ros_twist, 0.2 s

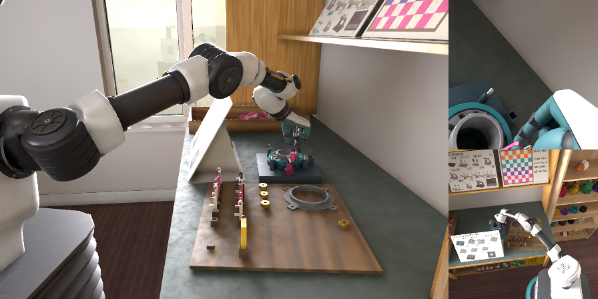R 634 -598 110, 6 -7 -100, 56 -82 9, 0, tips 16 38 124, 17 53 126, 7 45 63, -10 43 56, -22 42 51. Base. Camera -419 -544 477, 92 16 -34, 17 -99 -2

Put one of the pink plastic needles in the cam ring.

twist: {linear: {x: 0.002, y: 0.000, z: -0.021}, angular: {x: 0.00, y: 0.00, z: 0.00}}
gripper: {position: 0.000}
thumb: {thumb_x: 0.000, thumb_y: 0.000, thumb_z: 0.000}
index: {index_x: 0.000, index_y: 0.000, index_z: 0.000}
middle: {middle_x: 0.000, middle_y: 0.000, middle_z: 0.000}
ring: {ring_x: 0.000, ring_y: 0.000, ring_z: 0.000}
little: {little_x: 0.000, little_y: 0.000, little_z: 0.000}
cmd_vel: {linear: {x: 0.000, y: 0.000}, angular: {z: 0.00}}
